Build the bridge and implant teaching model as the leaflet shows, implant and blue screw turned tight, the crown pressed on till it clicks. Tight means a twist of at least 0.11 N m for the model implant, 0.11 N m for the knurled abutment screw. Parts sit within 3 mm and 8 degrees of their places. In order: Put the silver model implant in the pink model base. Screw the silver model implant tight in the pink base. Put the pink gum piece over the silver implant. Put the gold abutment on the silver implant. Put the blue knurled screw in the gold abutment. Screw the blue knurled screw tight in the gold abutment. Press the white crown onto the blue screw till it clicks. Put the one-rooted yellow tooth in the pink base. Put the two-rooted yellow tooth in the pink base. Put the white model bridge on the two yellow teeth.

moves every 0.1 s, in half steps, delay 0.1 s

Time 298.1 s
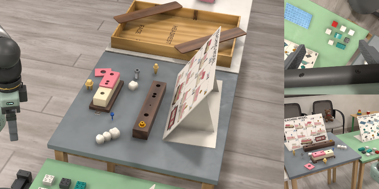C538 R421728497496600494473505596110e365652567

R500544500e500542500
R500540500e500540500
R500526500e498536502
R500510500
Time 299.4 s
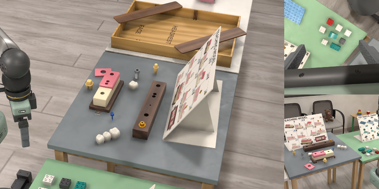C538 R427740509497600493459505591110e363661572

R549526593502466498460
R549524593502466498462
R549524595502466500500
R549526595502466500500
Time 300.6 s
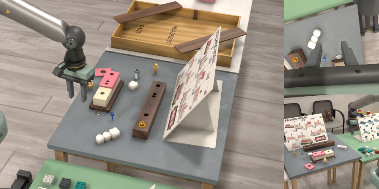C538 R459756570501600496407503536039e376663574

R547524591502468500500
R549526595502466500500
R549526595502466500500
R547524593502466500500
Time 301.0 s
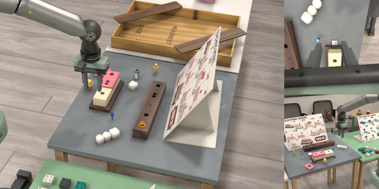C538 R470762591501600497401502511039e390668573

R547524593502466500500
R547526593500466500500
R549526593500466500500e573542518
R549524595502468500500
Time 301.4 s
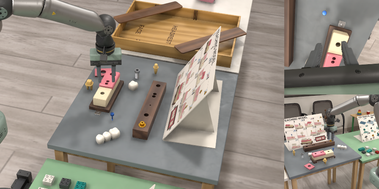C538 R481767611501600498401501485039e407676577

R549526593502468500500
R547526595502466500500
R547526593502466500500
R549526591500466500500
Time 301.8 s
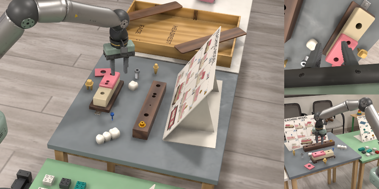C538 R491773632500600499408500460039e422688585

R549526593500466498500
R547528593502466498500
R546530588502468500500
R538534572500474500500
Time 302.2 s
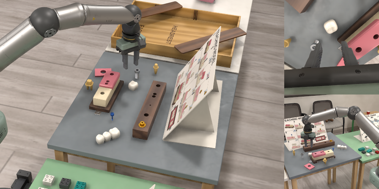C538 R502778652500600500422500438039e433705600

R527532551500482500500
R515520525500490500500
R506510508
R500502500
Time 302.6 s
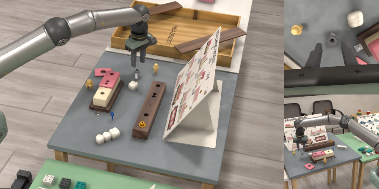C538 R507784662499600499430499429039e436715607

R500502500
hold
hold
R496518500502502498500
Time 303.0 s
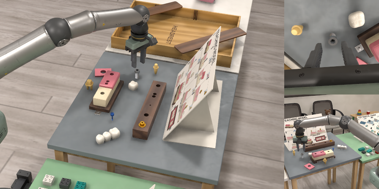C538 R507784662500600500430499429039e436715607

R494538498
R496542498
R498536500
R498522500e506510494
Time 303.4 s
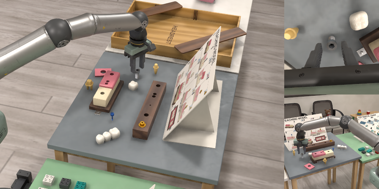C538 R506793661500600500429500430039e437715606

hold
hold
R500498502500500500461
hold
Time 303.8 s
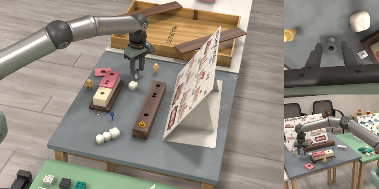C538 R506793661500600500429501430037e437716605

hold
hold
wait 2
R498476498
R494448494500494500500
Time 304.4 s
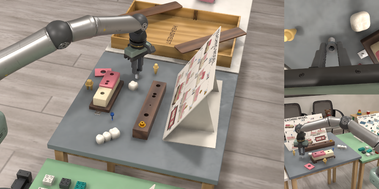C538 R506793661500600500429500430021e437715605

R483428475500478500500
R470424456500462500500
R455434436500446500500
R444452425500434500500
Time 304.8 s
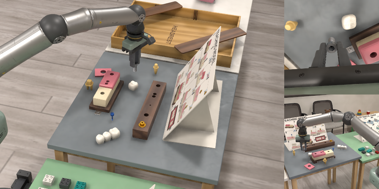C538 R501778654501600501445501416021e431701595

R440468419500428502500
R438478417500426502500e458444412
R438486415500424502500e456452412
R436492413500422500500e450456417
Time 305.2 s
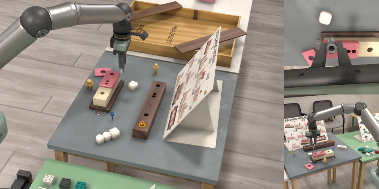C538 R488771637501600501497501400021e421688576

R438502415500424500500e450464423
R442512421500430502500e455474432
R459526442500450502500e475490449
R476536467500470502500e498508462
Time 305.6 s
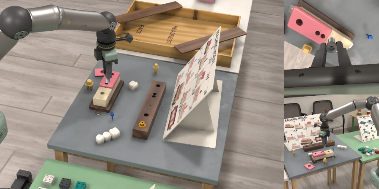C538 R474774618500600501552500414021e412682561

R489530485500486500500e511514473
R496514494e511512483
R500504500500500500500
hold
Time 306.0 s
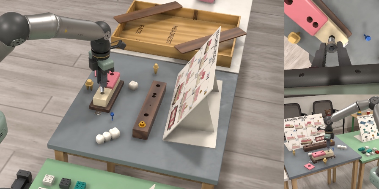C538 R473778616500600501557500418021e413684557

hold
hold
R500506500498502500500
R500514500
R502514500500502500500
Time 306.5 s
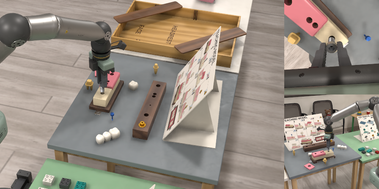C538 R473779616500600500556500417021e414684557

R502512500
R500514500
R498518500
R498520500
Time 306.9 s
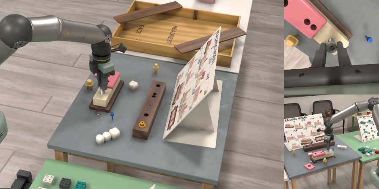C538 R473782616500600500556500417021e416686557

R500520500
R502514500
R500508500500508500500
R500504500500546500500
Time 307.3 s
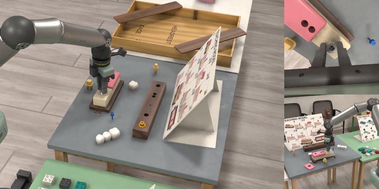C538 R473786616500600500555500417021e417686558

R500504500500586500500
R500504500500604500500
R500504500500608500500
R500504500500610500500e486484533
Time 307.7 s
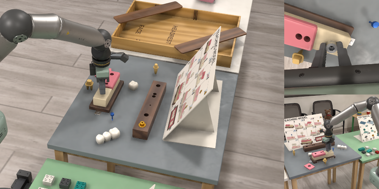C538 R473786616500600500495500400021e413682565

R500504500500610500500
R500504500500610500500
R500504500500610502500
R500504500500610502500
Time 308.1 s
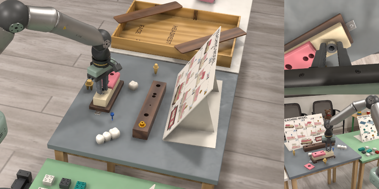C538 R473786616500600500423500436021e410678572

R500504500498608500500e491492528
R500504500498608500500
R500504502500610500500
R500504502500610500500
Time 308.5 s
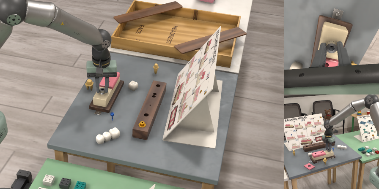C538 R473786616500600500401500512021e408676579

R500504502500610502500
R500504502500610502500
R500504502500608500500
R500504502500608500500e493498522
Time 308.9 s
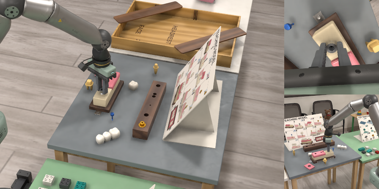C538 R473786616500600500442500581021e405675586

R500504502500610500500
R500504502500610500500
R500504502500608500500
R500504502500608500500
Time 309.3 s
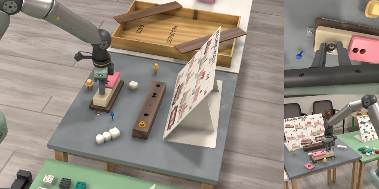C538 R473786616500600500519500598021e404675591

R500504502500610500500
R500504502500610500500e497500522
R500504502500610500500
R500504502500610500500
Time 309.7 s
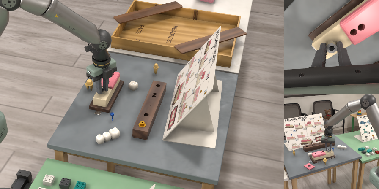C538 R473786616500600500585500552021e402675596

R500504502500610500500
R500504502500608500500
R500504502500608500500
R500504502500610500500e497506522
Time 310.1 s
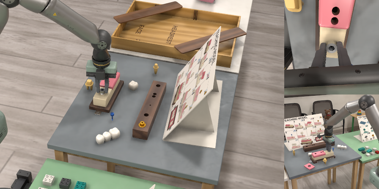C538 R473786616500600500596500474021e400675602

R500506500500610500500
R500506500500610500500
R500506500500602500500
R500504502500564500500
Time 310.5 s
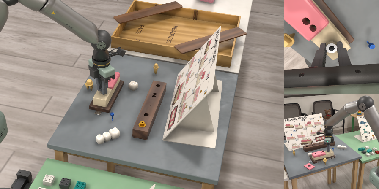C538 R473786616500600500546500411021e399676607

hold
hold
hold
R500504500500500500510
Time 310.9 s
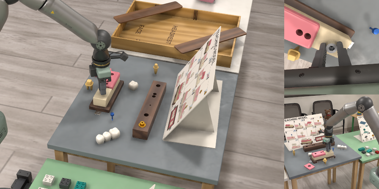C538 R473786616500600500529500404021e399676608

R500504500500500500509
hold
hold
R500500500500476500500
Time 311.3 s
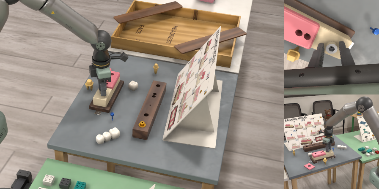C538 R473787616500600500530500404030e399676608

R502500500500432500500
R502500500500402500500
R500500500500394500500
R500500500500394500500
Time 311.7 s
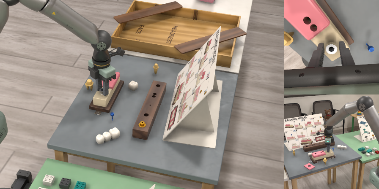C538 R473787616500600500581500441030e400676604

R500500500500392500500
R500500500500392500500
R500498500500392500500
R500498500500392500500
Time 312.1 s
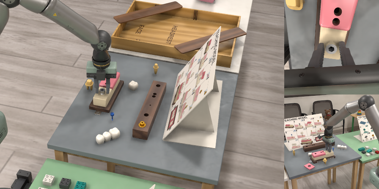C538 R473787616501600500598499519030e401675599

R500500500500392502500
R500502500500394502500e512500469
R500500500500394500500
R500500498500392500500
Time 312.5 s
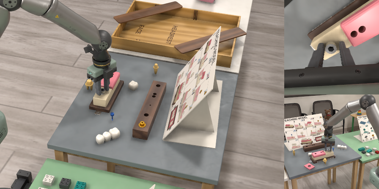C538 R473786616500600500553500585030e403675593

R498500502500392500500
R500500500500392500500
R500500500500392500500
R500500500500394502500
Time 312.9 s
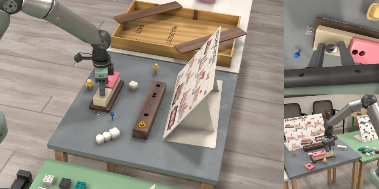C538 R473787616500600500473500596030e405675588

R500500500500394502500e512504469
R500500500502392500500
R500500500502392500500
R500500500500392500500
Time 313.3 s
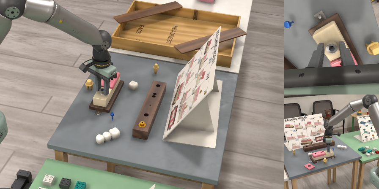C538 R473786616500600500411500546030e407676582

R500500500500392500500
R500500500500392500500
R500500500500392500500e512510467
R500500500500392500500
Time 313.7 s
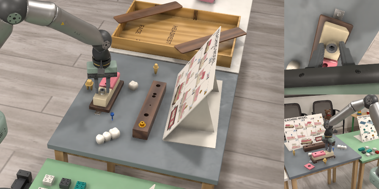C538 R473786616499600500406499466030e410678576

R500500498502394500500
R500500500502394500500
R500500500500392500500
R500500500500392498500e516516463
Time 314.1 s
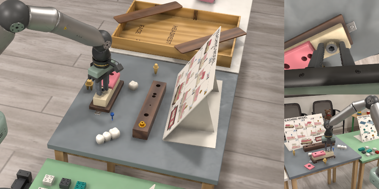C538 R473786616500600500461500408030e412680569

R500500500500392500500
R500500498500392500500
R500500502502392500500
R500500500502418500500
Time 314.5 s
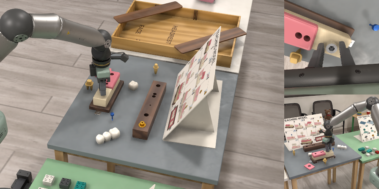C538 R473786616500600500541500409030e416685561

R502500500500462500500
R500500500
R500500500500500500500
R500500500500500500470
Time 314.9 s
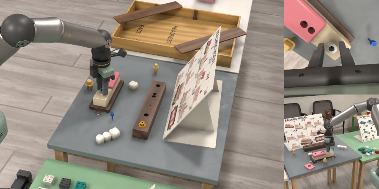C538 R473786616500600500556500417030e416686559

hold
R500500500
hold
R500500500500508500500
R500500500500546500500
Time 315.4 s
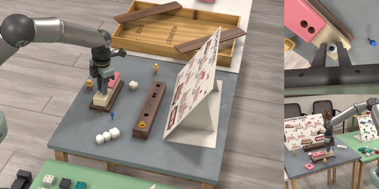C538 R473786616500600500556500417022e416686559

R500500500500586500500
R500502500500604500500
R500502500500608500500e486484531
R500502500500608500500
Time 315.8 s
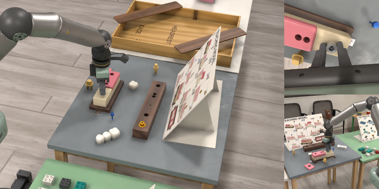C538 R473786616500600500495500400022e413681566

R500502500500608500500
R500502500500608500500
R500502500500608500500
R500502502500608500500
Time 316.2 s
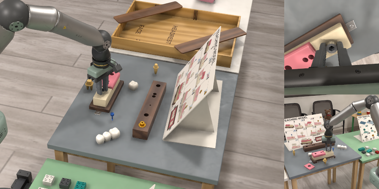C538 R473786616500600500423500436022e410678574

R500502502500608500500e493492526
R500502502500606500500
R500502502500608500500
R500502502500608502500
